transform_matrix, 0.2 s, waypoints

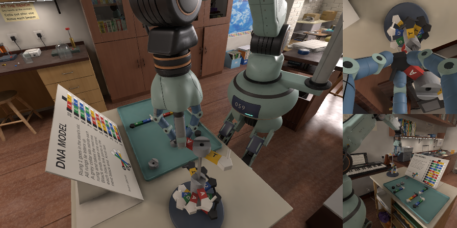R 578 101 266, -2 7 -100, -37 93 7, 18, tips 0 -18 146, 15 9 146, -14 8 146. Base. Camera 754 290 520, -51 -62 -60, -75 66 -5
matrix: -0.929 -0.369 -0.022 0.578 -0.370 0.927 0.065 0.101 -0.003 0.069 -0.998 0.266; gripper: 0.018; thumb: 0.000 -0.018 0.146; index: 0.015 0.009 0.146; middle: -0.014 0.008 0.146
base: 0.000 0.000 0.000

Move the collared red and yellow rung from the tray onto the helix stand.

matrix: -0.929 -0.369 -0.022 0.578 -0.370 0.927 0.066 0.101 -0.004 0.070 -0.998 0.261; gripper: 0.004; thumb: 0.001 -0.008 0.142; index: -0.004 0.000 0.135; middle: 0.002 0.001 0.138
